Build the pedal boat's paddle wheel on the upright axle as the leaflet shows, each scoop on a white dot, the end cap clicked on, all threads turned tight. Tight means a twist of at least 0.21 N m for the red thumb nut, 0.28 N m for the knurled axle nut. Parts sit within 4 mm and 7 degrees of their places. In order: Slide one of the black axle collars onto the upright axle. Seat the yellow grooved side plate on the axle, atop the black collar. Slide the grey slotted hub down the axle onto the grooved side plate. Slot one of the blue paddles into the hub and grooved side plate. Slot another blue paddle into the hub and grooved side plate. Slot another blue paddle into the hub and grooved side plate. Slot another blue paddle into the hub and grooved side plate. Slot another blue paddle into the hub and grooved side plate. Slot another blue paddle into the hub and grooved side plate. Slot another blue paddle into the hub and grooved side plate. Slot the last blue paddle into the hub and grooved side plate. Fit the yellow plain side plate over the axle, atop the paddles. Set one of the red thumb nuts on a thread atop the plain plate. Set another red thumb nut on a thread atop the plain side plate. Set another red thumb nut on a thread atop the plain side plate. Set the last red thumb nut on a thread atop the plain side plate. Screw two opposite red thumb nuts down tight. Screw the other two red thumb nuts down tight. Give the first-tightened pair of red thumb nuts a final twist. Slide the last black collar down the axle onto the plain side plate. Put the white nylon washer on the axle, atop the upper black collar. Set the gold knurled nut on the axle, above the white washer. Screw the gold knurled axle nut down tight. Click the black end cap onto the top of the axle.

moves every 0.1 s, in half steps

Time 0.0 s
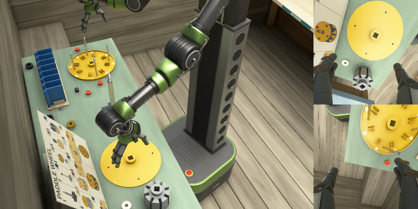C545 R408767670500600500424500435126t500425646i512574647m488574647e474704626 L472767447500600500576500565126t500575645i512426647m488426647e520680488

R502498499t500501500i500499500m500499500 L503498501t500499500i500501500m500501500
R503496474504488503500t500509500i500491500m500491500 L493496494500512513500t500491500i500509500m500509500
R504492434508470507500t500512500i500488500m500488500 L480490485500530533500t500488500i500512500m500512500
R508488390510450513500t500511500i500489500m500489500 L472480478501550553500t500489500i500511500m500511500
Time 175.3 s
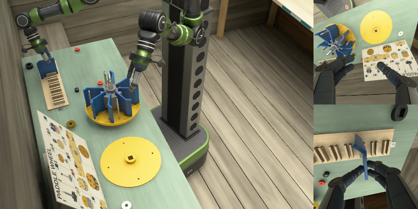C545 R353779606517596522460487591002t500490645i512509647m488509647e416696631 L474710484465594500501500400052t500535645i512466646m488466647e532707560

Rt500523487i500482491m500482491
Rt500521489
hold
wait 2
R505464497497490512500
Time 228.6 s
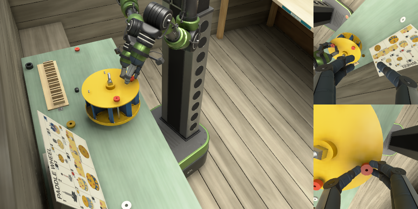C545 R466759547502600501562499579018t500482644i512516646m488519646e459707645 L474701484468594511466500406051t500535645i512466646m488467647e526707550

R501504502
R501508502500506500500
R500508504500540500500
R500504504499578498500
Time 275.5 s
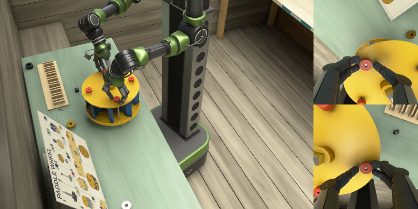C545 R434760561499600500425499566029t500476645i512522647m488522646e463707649 L453760514502600501404502529029t500525645i512478646m488478646e536707562

R501500502499378498500t500504501i500495500 L498500501497378504500t500496501i500504501m500504501
R501498502501406497500m500496500 L498498501497404504500t500496500
R503500501502460499500t500505500i500496500m500496500 L499498503497458504500t500494500i500504500m500504500
R503502501502514499500t500504498i500498499m500497499 L501500502499514503500t500496499i500503499m500503499
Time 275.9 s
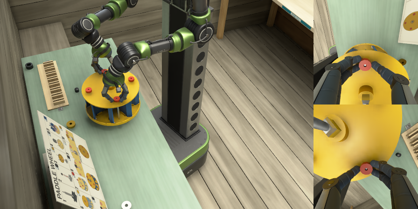C545 R434760561500600499401500516023t500479646i512519647m488519647e458707640 L452761514501600501404501473023t500521646i512481647m488481647e542707565

R503502501502568499500t500510496i500493497m500493498 L502502504498570501500t500492497i500506497m500507497
R501500502500606500500t500514494i500489496m500489496 L502502504500608500500t500490495i500509496m500509496
R501500502500628500500t500514494m500488495 L502500504500632500500t500493497i500505498m500506498
R501498502500640500500t500514494i500489496m500487495 L501498502501644502500t500491497i500505499m500507498
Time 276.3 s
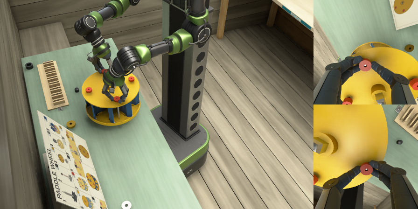C545 R434761561500600500414500551019t500481645i512517646m488518646e462707647 L453761515501600500401501510019t500519645i512484646m488483646e538707564

R501498502500644500500 L501498502501648502500t500487496i500508498m500510497
R501498502498644501500 L501498502501648502500t500485494i500510496m500511496
R501498502496626502500 L501496502503630501500m500511496
R501498502496600502500t500513496i500492498m500490497 L503496501503604501500t500487495i500508497m500509497
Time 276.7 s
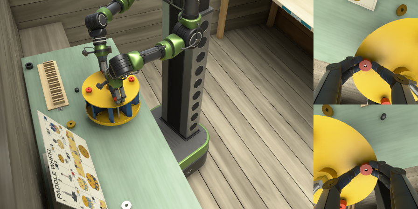C545 R434761561501600502486499599018t500481644i512516645m488518646e466706657 L452761515500600499448501586018t500519644i512485646m488483646e528707556

R503496501496548502500t500505498i500497499m500496499 L503496501502550499500t500495498i500503499m500504499
R503496501498494501500t500499500i500501500m500501500 L502496499502492499500t500501500i500499500m500499500
R503496501498436501500t500498500i500502500m500502500 L502496499501434497500t500502500i500498500m500498500
R503496501500394500500t500497500i500503500m500503500 L502494499502390499500t500503500i500497500m500497500
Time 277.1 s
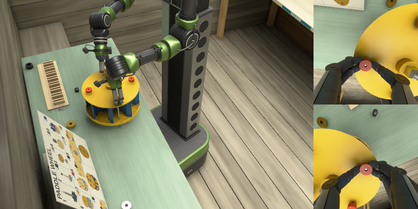C545 R434761561501600501495499600022t500479645i512518646m488519646e466706659 L452761515500600500457500590022t500521645i512483646m488482646e526707554

R503496501498368501500t500497500i500503500m500504500 L503496501500366500500t500503500i500496500m500496500
R503496501498358501500 L503496501500354500500t500504500i500493500m500495500
R502498499497358499500i500503500 L501498502498354501500t500504500
R502498499499360498500t500500501i500500501m500499501 L501500502498356501500t500500501i500500501m500501501
